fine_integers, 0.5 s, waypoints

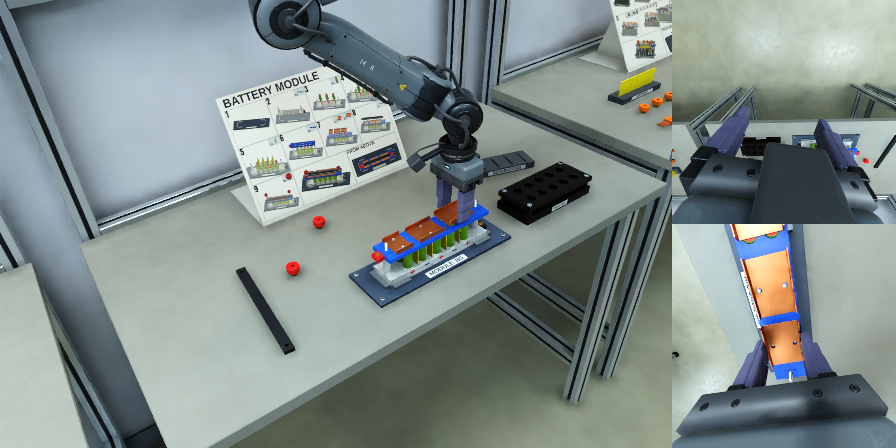R 9 -258 98, 0 0 -100, -98 -21 0, 46. L 318 -39 328, 0 0 -100, 0 -100 0, 94. Base. Camera 794 -750 747, -77 24 -59, 35 93 -8
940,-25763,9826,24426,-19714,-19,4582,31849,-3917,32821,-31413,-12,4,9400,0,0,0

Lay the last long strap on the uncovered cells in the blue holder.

969,-25849,9112,24411,-19725,-12,5782,31847,-3922,32826,-31413,-11,4,9400,0,-6,0
